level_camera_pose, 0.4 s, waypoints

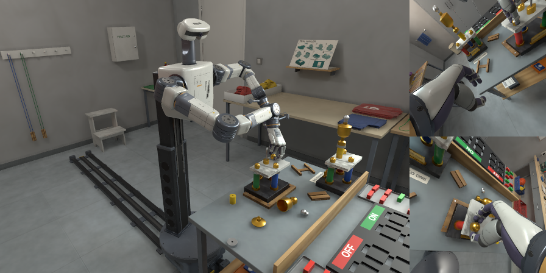R 327 603 1182, -22 97 12, 42 20 -89, 32, tips 15 23 124, 24 70 125, 6 71 125, -10 41 62, -22 40 57. L 371 573 1473, 0 100 0, -68 0 73, 35, tips 15 -22 124, 24 -72 125, 6 -72 126, -10 -40 66, -21 -39 60. Base. Camera 775, -1 38 92, 100 3 0
R582651546478597512542520411032t500500500i500500500m500500500r500500500l500500500 L593643618500600500432500573035t500500500i500500500m500500500r500500500l500500500 B500500500

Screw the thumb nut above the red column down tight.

R582650546475597495591521463032i500501500r500500503l500500501 L593643618500600500432500573036t500501500l500500499
